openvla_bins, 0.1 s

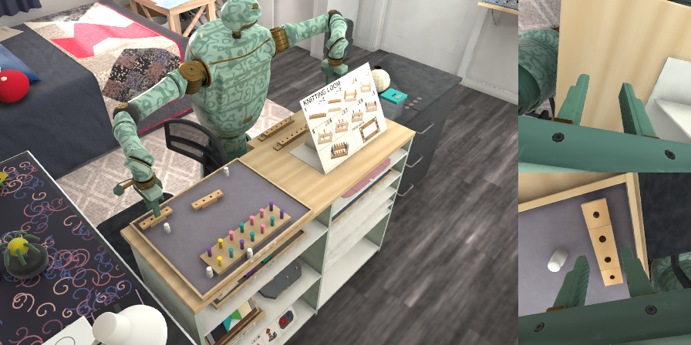R -352 124 1344, 2 74 67, -68 -48 55, 37. L 331 -387 1836, 2 74 67, 69 48 -55, 36. Base. Camera 1050, -2 -74 -67

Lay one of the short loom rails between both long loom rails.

129 134 133 128 128 128 86 128 128 128 128 128 128 83 128 128 128
